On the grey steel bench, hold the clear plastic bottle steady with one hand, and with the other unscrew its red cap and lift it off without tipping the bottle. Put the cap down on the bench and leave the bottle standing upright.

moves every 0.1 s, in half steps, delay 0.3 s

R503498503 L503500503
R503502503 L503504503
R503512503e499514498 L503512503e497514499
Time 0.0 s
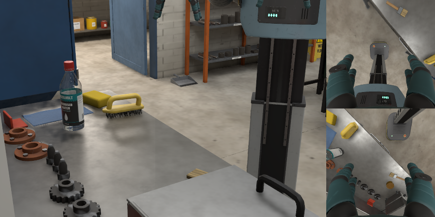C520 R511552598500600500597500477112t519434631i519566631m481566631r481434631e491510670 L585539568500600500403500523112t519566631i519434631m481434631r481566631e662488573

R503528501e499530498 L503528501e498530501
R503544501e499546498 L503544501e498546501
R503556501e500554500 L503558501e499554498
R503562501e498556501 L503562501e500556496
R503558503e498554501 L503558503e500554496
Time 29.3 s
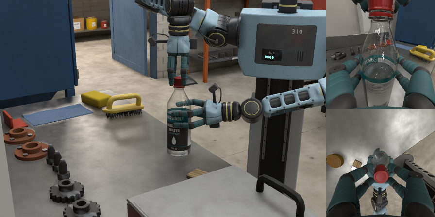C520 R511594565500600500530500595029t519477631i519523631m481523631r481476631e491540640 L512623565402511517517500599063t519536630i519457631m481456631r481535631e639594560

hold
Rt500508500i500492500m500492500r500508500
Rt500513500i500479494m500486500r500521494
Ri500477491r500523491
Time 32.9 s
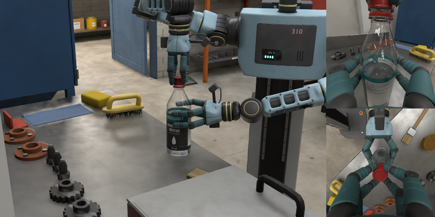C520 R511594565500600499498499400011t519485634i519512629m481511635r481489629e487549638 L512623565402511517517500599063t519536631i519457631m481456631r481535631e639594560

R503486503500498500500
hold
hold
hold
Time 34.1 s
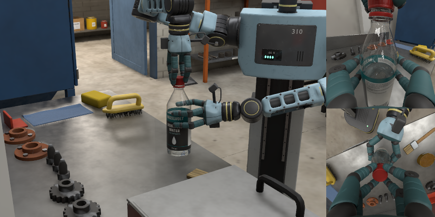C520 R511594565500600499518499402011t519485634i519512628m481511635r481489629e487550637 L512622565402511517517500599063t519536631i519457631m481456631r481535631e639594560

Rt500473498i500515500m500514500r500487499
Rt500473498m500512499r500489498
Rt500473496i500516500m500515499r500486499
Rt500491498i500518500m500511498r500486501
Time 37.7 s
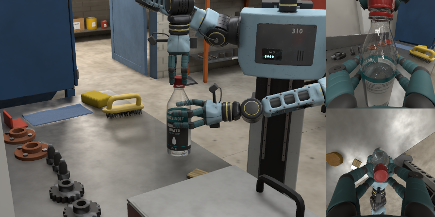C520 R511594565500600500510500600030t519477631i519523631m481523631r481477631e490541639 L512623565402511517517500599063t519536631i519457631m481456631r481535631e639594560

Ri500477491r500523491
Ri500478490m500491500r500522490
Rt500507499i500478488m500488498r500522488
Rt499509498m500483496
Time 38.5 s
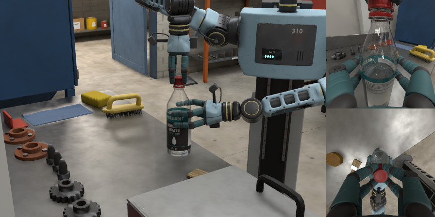C520 R511594566500600500510500600006t519488632i519511629m481513633r481487629e490541639 L512623565402511517517500599063t519536631i519457631m481456631r481535631e639594560

hold
hold
R503498503499472503500
R503498501499444503500e496512495
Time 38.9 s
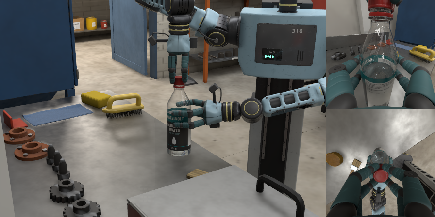C520 R511594565500600500509500600004t519491632i519511629m481514634r481488629e490541639 L512623565402511517517500599063t519536631i519457631m481456631r481535631e639594560

R503496501499410503500
R501496502500392500500t499499499
R503496503500382500500t499498498
R503496503500378500500t499499497
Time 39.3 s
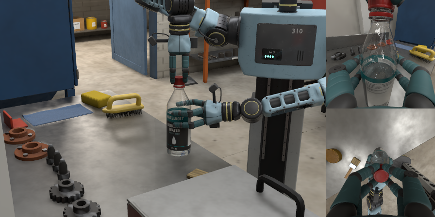C520 R512594565500600500490500600004t519491632i519511629m481514634r481488629e490542639 L512622565402510517517500599063t519536631i519457631m481456631r481535631e639594560

R503496503500376500500t499503496m500486495
R503496503500374500500t499507497i500481490m500488496e493516494
R503496501498376501500t499512497i500482490r500523488
R503496501498376501500
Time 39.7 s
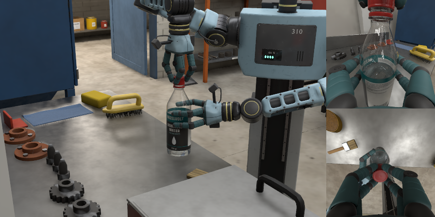C520 R511594566500600501429500570007t519486631i519509628m481512634r481486629e489544638 L512623565402511517517500599063t519536631i519457631m481456631r481535631e639594560

R503496503500376500500
R503496503500376500500
R503496503500376500500e496512495
R503498501500376500500m500487495
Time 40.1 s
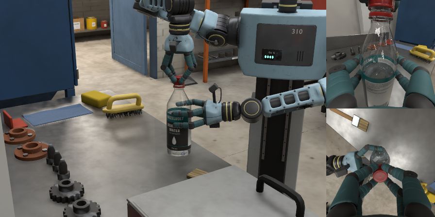C520 R511594565499600500400499505005t518489631i519509628m481513634r481486629e488546638 L512622565402511517517500599063t519536631i519457631m481456631r481535631e639594560

R501498502500376500500t499508497
R501498504502376499500
R503498503502376499500
R503498503500378500500e497510493
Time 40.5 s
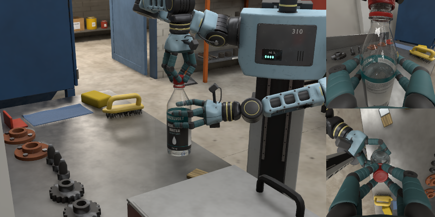C520 R512593565499600500423499436004t518489631i519510628m481513634r481487629e488548638 L512622565402511517517500599063t519536631i519457631m481456631r481535631e639594560

R503496501500388500500
R501496502500406500500
R501490502501440502500
R503486503501470502500
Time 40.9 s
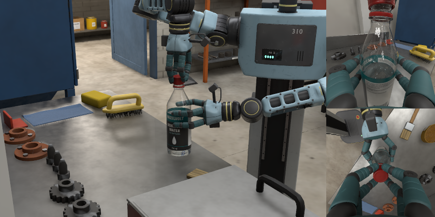C520 R512593565500600500485500401004t518489631i519510628m481513634r481487629e487549637 L512622565402511517517500599063t519536631i519457631m481456631r481535631e639594560

hold
hold
hold
hold
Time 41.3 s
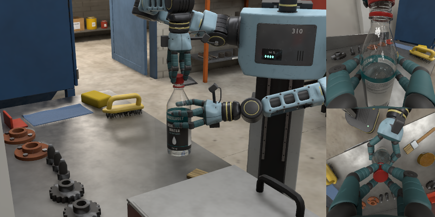C520 R511592565500600500519500402004t518489631i519510628m481513634r481487629e487549637 L512622565402511517517500599063t519536631i519457631m481456631r481535631e639594560

R503484501500502500500
R498472501500504500500
R475458497500516500500
R446456494500528500500
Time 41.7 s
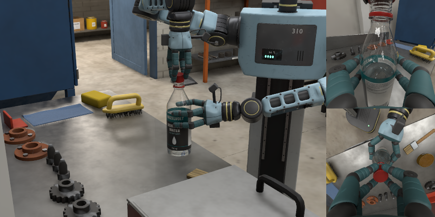C520 R511591566499600500520501402004t518489631i519510628m481513634r481487629e487548637 L512622565402511517517500599063t519536631i519457631m481456631r481535631e639594560

R411466488500538500500e499504503
R386482485498544501500e497510497
R375494483498546501500
R370502483499548503500 Lm500552481
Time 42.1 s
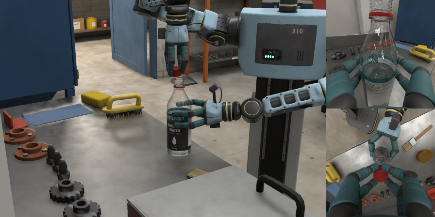C520 R506585565500600501509501400004t518489631i519510628m481513634r481487629e488547637 L512623565402511517517500599063t519536631i519457631m481456631r481535631e639594560

R377516483501548502500
R384538484501548502500
R404568487499548503500
R425596491499548503500
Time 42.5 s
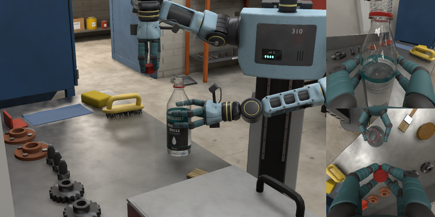C520 R484584562501600500482500402004t518489631i519510628m481513634r481487629e488548635 L512623565402511517517500599063t519536631i519457631m481456631r481535631e639594560

R453616495499548503500e487542494
R473626498499548503500e488538498
R488630498499548503500e493528499
R496632501499548503500e498516494
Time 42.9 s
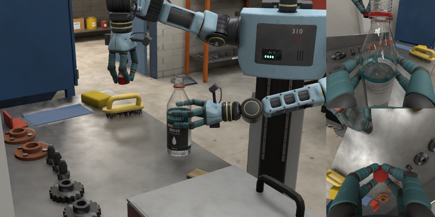C520 R468596559501600500456501410004t518489631i519510628m481513634r481487629e487552633 L512623565402511517517500599063t519536631i519457631m481456631r481535631e639594560

R501634502498546501500e500512485
R503634503498544501500e504510477
R503632503498534501500e506512467
R503626503498522501500e509514458
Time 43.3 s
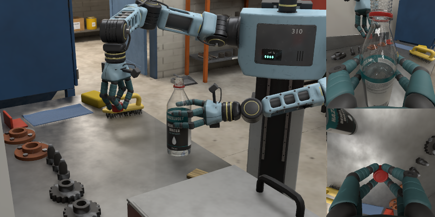C520 R465618559500600501432501426004t518489631i519510628m481513634r481487629e486556632 L512623565402511517517500599063t519536631i519457631m481456631r481535631e639594560

R504608505e510514460
R503584503
R503556503
R503534503
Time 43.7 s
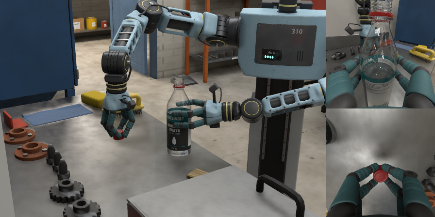C520 R465640559500600501420500440004t518489631i519510628m481513634r481487629e487558626 L512622565402511517517500599063t519536631i519457631m481456631r481535631e639594560

R503516503e506502487
R503506503
hold
hold
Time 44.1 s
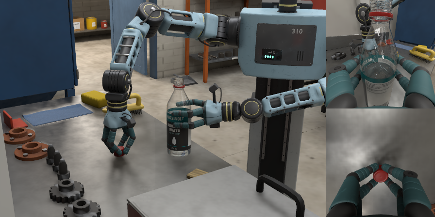C520 R465650559500600500419500441004t518489631i519510628m481513634r481487629e488559623 L512623565402511517517500599063t519536631i519457631m481456631r481535631e639594560

hold
Rt500481500i500513499m500516500r500486500
Rt500471500m500515499r500488498
Rt500470500i500511498r500490497
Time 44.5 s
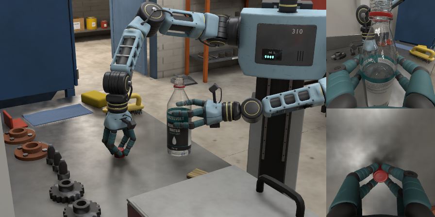C520 R466650559500600500419500441004t518489631i519510628m481513634r481487629e488559623 L512623565402510517517500599063t519536631i519457631m481456631r481535631e639594560

Rt500470496i500515499m500512499r500486498
Rt500489499i500520502m500505499r500492502
Rt500499500i500515503m500501498r500496503
Rt500506501i500509503r500501503
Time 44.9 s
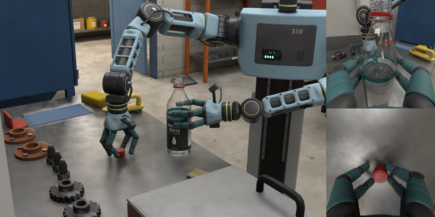C520 R465651559500600500419500441044t518461631i519521627m481527634r481477627e488559623 L512623565402511517517500599063t519536631i519457631m481456631r481535631e639594560

Rt500505501i500503502r500502502
hold
hold
R503486503t500506501i500496501m500505500r500495501
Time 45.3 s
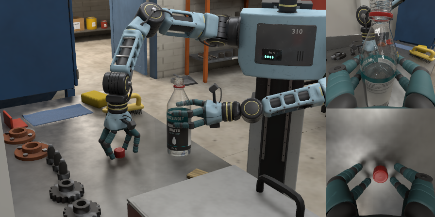C520 R466651559500600500419500441066t518455630i519537629m481529632r481471630e488559623 L512623565402511517517500599063t519536631i519457631m481456631r481535631e639594560

R503468503500502500500
R503440503500506500500t500505500r500495500
R503414503500512500500t500505500
R503394501500524500500t500504499i500492499m500493499r500507499
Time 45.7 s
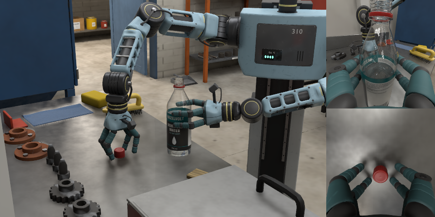C520 R466650559500600500419500441060t518460631i519536631m481531632r481470631e488558624 L512623565402511517517500599063t519536631i519457631m481456631r481535631e639594560

R503384501500534500500t500502500i500500501m500501500r500499500
R503382503500544500500t500501500i500501500r500499500
R506380504500546500500m500504500
R511380506502548499500r500498500
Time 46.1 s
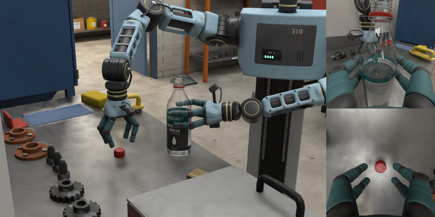C520 R466636559500600499414500448049t518466631i519531631m481531631r481469631e488552628 L512623565402511517517500599063t519536631i519457631m481456631r481535631e639594560

R516380507502546499500
R523382508502548499500
R531384507500546500500
R541390511500546500500
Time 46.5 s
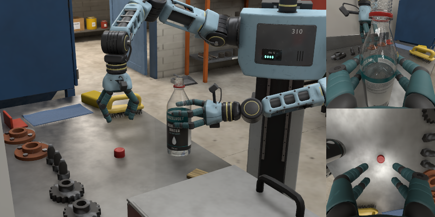C520 R466616559500600499404500473051t518466631i519534631m481534631r481467631e490544632 L512623565402510517517500599063t519536631i519457631m481456631r481535631e639594560

R553396515502546499500
R570408519502548499500
R584422522502548499500e520464524
R600448524502546499500
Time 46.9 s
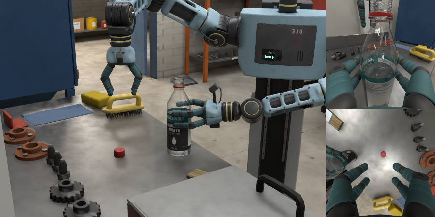C520 R471596560500600499400500500051t518466631i519534631m481534631r481466631e494536635 L512623565402510517517500599063t519536631i519457631m481456631r481535631e639594560

R610468527502546499500
R618486530502544499500
R620496531499538498500
R622512531499526498500
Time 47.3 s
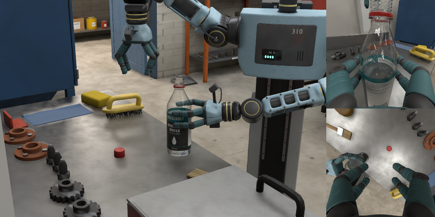C520 R485584563500600499404500528051t518466631i519534631m481534631r481466631e497530641 L512623565402510517517500599063t519536631i519457631m481456631r481535631e639594560

R615528529e499498509
R586548521e488512498
R550558512
R521558504
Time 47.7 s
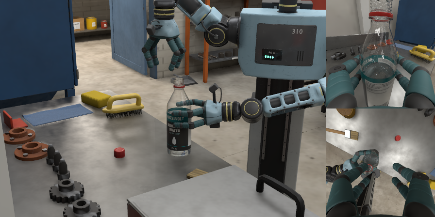C520 R505584568499600499412500548051t518466631i519534631m481534631r481466631e500526645 L512622565402511517517500599063t519536631i519457631m481456631r481535631e639594560

R510546503
R505526502
hold
hold
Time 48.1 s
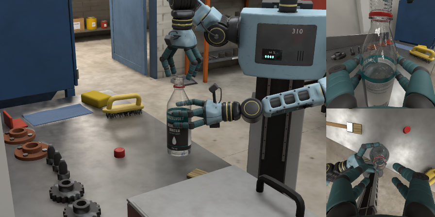C520 R514593570500600500413500548051t518466631i519534631m481534631r481466631e498529644 L512623565402511517517500599063t519536631i519457631m481456631r481535631e639594560

hold
R503500501t500506500i500494500m500494500r500506500
R504502500t500512500i500488500m500488500r500512500
Rt500512500i500488500m500488500r500512500
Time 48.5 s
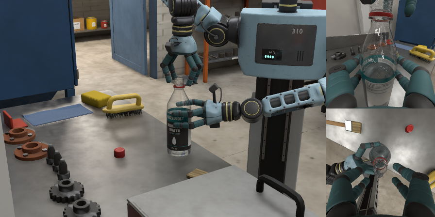C520 R514596570500600499412500548051t518466631i519534631m481534631r481466631e498529644 L512623565402511517517500599063t519536631i519457631m481456631r481535631e639594560

Rt500512500i500488500m500487500r500512500
Rt500502499i500497499m500496499r500503499
Rt500509497i500487496m500487496r500513496
Rt500516494i500476490m500478490r500522491
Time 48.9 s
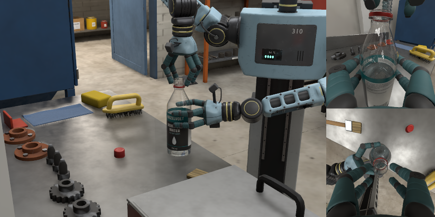C520 R514596569500600499412500548030t518477631i519524631m481524631r481476631e498529644 L512623565402511517517500599063t519536631i519457631m481456631r481535631e639594560

Rt500521491i500469485m500471485r500529486
Rm500479489r500520489
Rt500521491i500467484r500515492 Lt500474494i500542489m500541489r500460486
Rm500485492r500515492 Lt500491499i500515499m500515499r500485498
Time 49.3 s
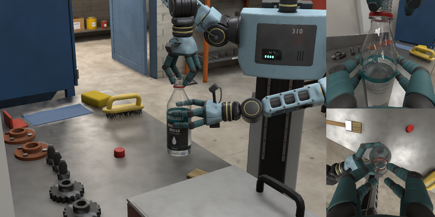C520 R514596569500600499412500548023t519481630i519520631m481507626r481493626e498529644 L512623565402511517517500599063t519536631i519457631m481456631r481535631e639594560

Lt500501500i500499500m500499500r500501500
Lt500503500i500497500m500497500r500503500
Lt500504500i500496500m500496500r500504500
Lt500519500i500485500m500485500r500520499
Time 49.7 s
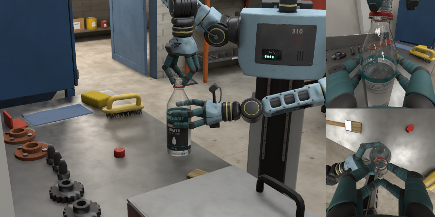C520 R514596569500600500412500548022t519482630i519520631m481505625r481494626e498529644 L512622565402511517517500599065t519537631i519456631m481455631r481536631e639594560

Lt500522499i500481499m500481499r500524498
Lt500514500i500489500m500489500r500516500
Lt500503500i500499500m500501500r500506500
Li500505500m500506500
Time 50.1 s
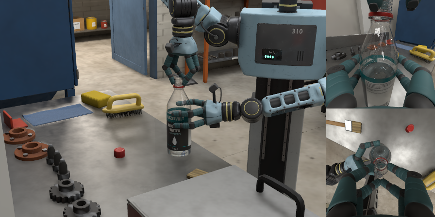C520 R514596569500600500412500548022t519482630i519520631m481505626r481494626e498529644 L512622565402511517517500599087t519550631i519446631m481445631r481547631e639594560

Li500504500r500499500
hold
Lm500501500
hold
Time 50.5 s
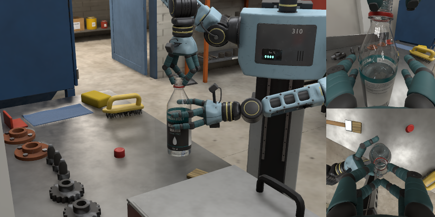C520 R514596569500600499412500548022t519482630i519520631m481505626r481494626e498529644 L512622565402511517517500599100t519558631i519442631m481441631r481558631e639594560

hold
hold
hold
R503496503
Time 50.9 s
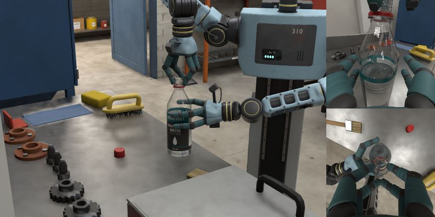C520 R514596569500600499412500548022t519482630i519520631m481505626r481494626e498529644 L512622565402511517517500599098t519557631i519443631m481443631r481557631e639594560

R503492503 L505498502
R503488503
R503484503
L505498502
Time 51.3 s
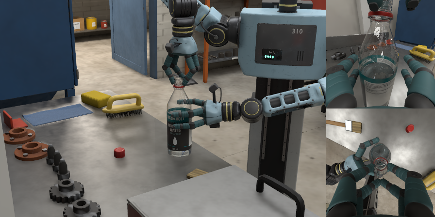C520 R514596569500600500412500548022t519482630i519520631m481505626r481494626e498529644 L512623565402511517517500599098t519557631i519443631m481443631r481557631e639594560

hold
R503492501
R503490501
hold
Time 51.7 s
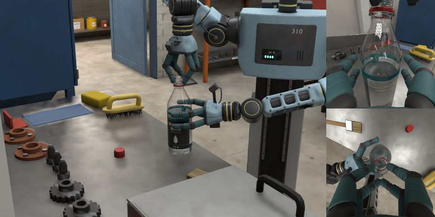C520 R514595570500600500412500548022t519482630i519520631m481505626r481494626e498529644 L512622565402511517517500599098t519557631i519443631m481443631r481557631e640594560

hold
R503496503
hold
hold
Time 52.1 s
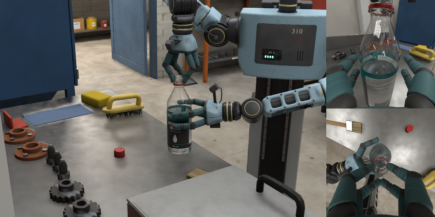C520 R514594569500600500412500548022t519482630i519520631m481505626r481494626e498529644 L512623565402511517517500599098t519557631i519443631m481443631r481557631e640594560

R503496503
R503496503
hold
hold
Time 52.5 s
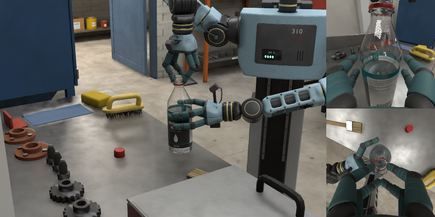C520 R514594570500600500412500548022t518482630i519520631m481505626r481494626e498529644 L512623565402511517517500599098t519557631i519443631m481443631r481557631e640594560

R498490505 L507498501
R489484511 L513496501
R468482522 L522496500
R446486532t500520492i500467482 L530494499
